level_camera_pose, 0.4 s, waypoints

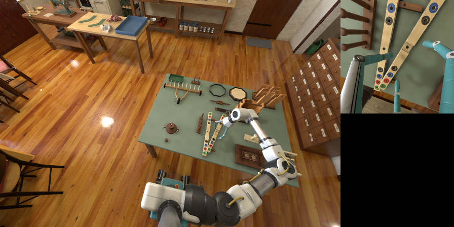R 403 1005 443, -19 98 5, 83 19 -53, 103, tips 0 -17 199, 68 39 199, -68 39 199. Base. Camera 1907, -1 86 52, 100 1 0
R601751361481598505583519447103t500500500i500500500m500500500 B500500500

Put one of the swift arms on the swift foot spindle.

R601770361481598506583520448103t500501500
